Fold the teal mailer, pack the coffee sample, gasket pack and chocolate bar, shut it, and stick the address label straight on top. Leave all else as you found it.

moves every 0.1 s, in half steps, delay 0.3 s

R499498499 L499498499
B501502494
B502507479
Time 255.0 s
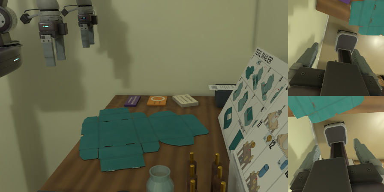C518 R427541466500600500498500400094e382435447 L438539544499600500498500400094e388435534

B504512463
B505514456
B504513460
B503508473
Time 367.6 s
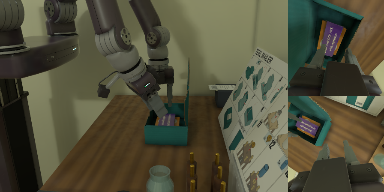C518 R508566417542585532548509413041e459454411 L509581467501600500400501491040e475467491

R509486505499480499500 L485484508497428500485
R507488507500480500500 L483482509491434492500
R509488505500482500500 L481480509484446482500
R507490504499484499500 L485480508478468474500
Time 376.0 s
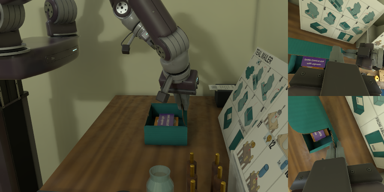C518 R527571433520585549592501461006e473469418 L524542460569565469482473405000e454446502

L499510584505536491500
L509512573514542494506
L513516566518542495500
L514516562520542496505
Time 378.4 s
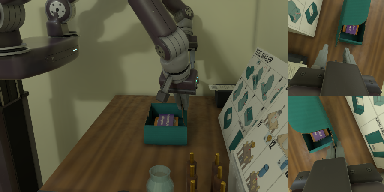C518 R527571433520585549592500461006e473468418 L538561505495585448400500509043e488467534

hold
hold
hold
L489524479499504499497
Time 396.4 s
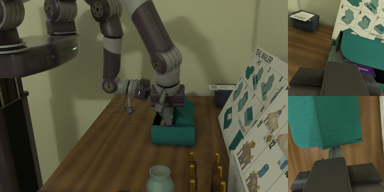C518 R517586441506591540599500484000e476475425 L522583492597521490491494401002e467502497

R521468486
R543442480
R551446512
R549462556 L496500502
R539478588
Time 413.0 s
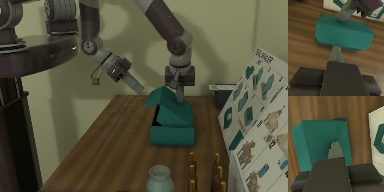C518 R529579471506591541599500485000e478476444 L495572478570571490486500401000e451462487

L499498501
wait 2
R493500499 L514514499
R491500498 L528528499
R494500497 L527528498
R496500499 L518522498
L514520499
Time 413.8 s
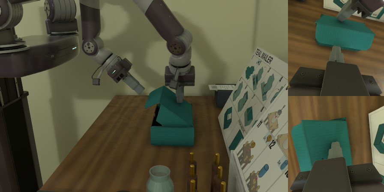C518 R529579471506591541599500486000e478476444 L497574478570571490486500401000e454465487

L515518498
R496502499 L515518498
R494502500 L515520498
R494504500 L515520498
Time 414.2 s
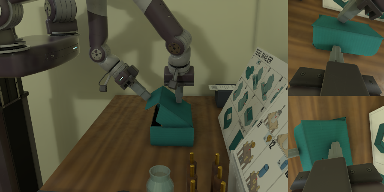C518 R529579471506591541599500485000e478476444 L502579477570571490486500401000e458470487

R494504500 L515520498
R494504500 L515520498
R494506500 L517516499
R492510500 L513510498
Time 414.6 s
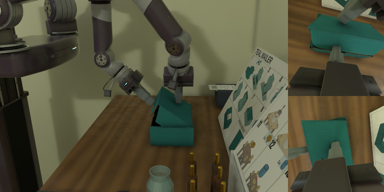C518 R528580471506591540599500485000e478476444 L506584476570571490486500401000e460475487

R490514502 L504508498
R489516500 L501504499
R490516502 L497502500
R492512500
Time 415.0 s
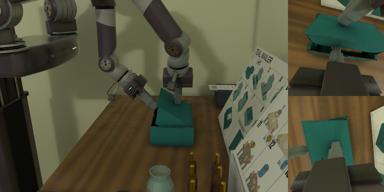C518 R527581471506591541599500485000e478476444 L508588476570571490486500401000e462478487

hold
hold
R490512499 L494496497
R487518496499498501500 L483494495
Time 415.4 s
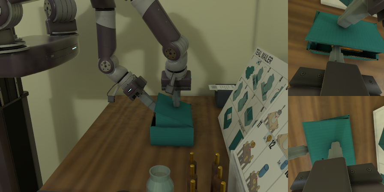C518 R526583471506591541599500486000e478477444 L508588476570571490486500401000e462478487

R487520496 L466480499
R489520498 L456466503
R492518500 L468476503
R494516500500500500500 L486490501
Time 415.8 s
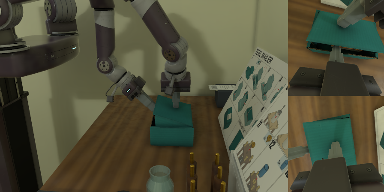C518 R526585471506591540599500486000e478479444 L505588476570571490486500401000e460476485

R496518502 L496498502500498500500
R497516500
R497510500
hold
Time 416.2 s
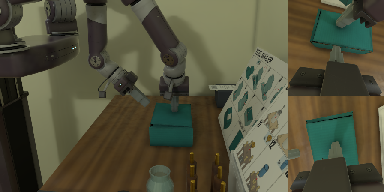C518 R525589470506591541599500486000e479481444 L500584476570571490486500401000e457474485

hold
hold
hold
R497492500 L507490528517512491510
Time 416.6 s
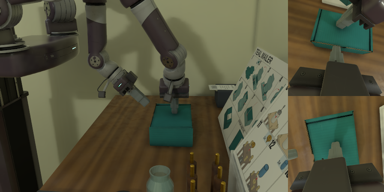C518 R525589470506591540599500486000e479482444 L500584476570571490487500401000e457474485

R497476500 L514484556532524480514
R501464493 L514480567534528477500
R502464486500502500500 L514480567536528476507
R503470476 L514480567536528476500
R506476470 L515480566536528476506
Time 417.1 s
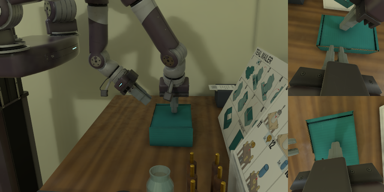C518 R525586470505591540599500486000e478478444 L502582484575566492476516404014e460475488

R509480467 L521480566537528477500
R508482464 L525482567539526476503
R507484466 L538486568539524476500
R507484466 L552488567539522476500
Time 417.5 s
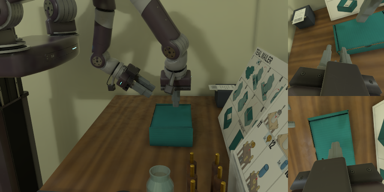C518 R526580465506591541599500485000e478475440 L506577498583555490461545420027e468478499

R507486466 L565490568540518474500
R507486466 L573494565540514474500
R507484466 L579494562540514477500
R508484464 L580494560539514479500
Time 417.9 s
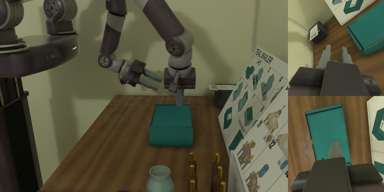C518 R528577457506591541599500485000e477473435 L516575512590543488458572444030e476483518

R507486466 L580494560539514479500
R506486464 L580494560539514479500
R507484466 L580494560540514477500
R506486467 L573494557536512479500
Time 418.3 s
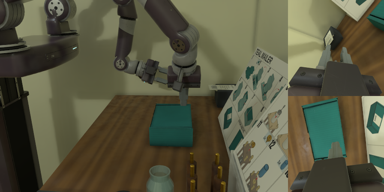C518 R530574449506591540599500485000e477473430 L534574525595530488468591473030e481489534

R502492480 L544496535522506488500
R500496492
hold
L498498496500500500500
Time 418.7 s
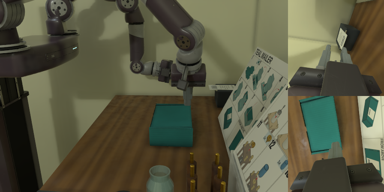C518 R532571442506591540599500485000e477473427 L551574537597518485482598501030e483496544

hold
hold
hold
hold
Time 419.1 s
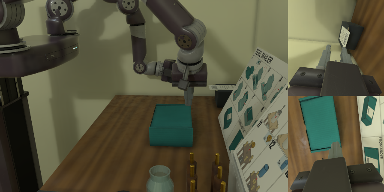C518 R532571441506591540599500485000e477473426 L552574537597517485483598503030e483496544

R497500500 L497496497
hold
L499498499
R497498500
hold
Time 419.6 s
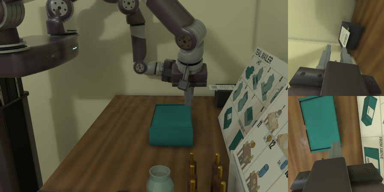C518 R532572442506591540599500486000e477473427 L552574537597518485483598503030e483495544

L506512497
L520538494
L531554490
L532554489
L532542489
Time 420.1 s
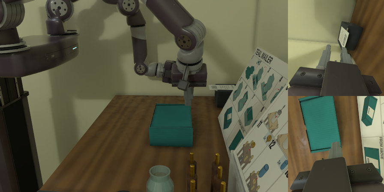C518 R532571442506591540599500485000e477473427 L554578536597517485483598503030e484500543

L534526493
L535512494
L534502493
L532498494
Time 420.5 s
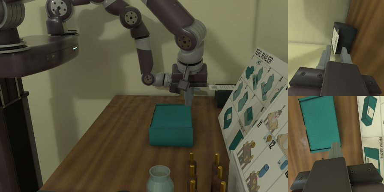C518 R532572442506591540599500485000e477473427 L562587534597517485483599503030e485511541

L532496494
L524496495
hold
hold
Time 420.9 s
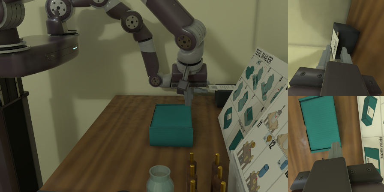C518 R532572442506591540599500485000e477473427 L570588533597517485483599503030e487514539

hold
L499498499500500500470
hold
hold
